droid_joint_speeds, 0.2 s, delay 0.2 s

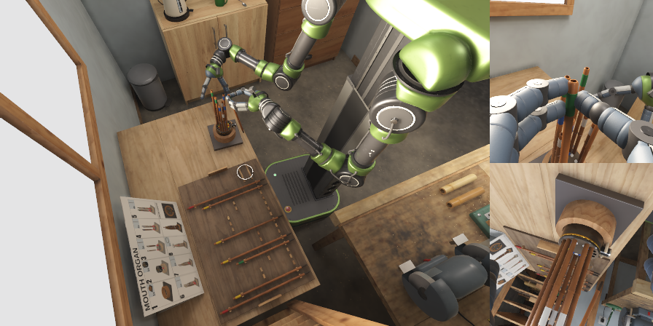R joints 49 6 92 72 -92 133, 464 -378 937, 18 66 -73, -90 -19 -39, 126, tips 0 -75 146, 12 74 147, -12 74 147. L joints -44 -10 126 50 -47 58, 424 -175 1128, 77 -60 -23, -60 -80 7, 4, tips 0 11 145, 12 -10 147, -12 -10 146. Torso joints 693. Base. Camera 559 502 1911, -12 -43 -90, -96 28 0

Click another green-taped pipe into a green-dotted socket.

[0.00, 0.00, 0.01, 0.00, 0.00, 0.00, 0.00, 0.000, 0.000, 0.000, 0.000, 0.000, 0.000, 0.000, 0.000, 0.000, -0.09, 0.15, -0.32, 0.40, 0.12, -0.63, 1.00, 0.000, 0.000, 0.000, 0.000, 0.000, 0.000, 0.000, 0.000, 0.000, 0.000, 0.000, 0.000, 0.00]
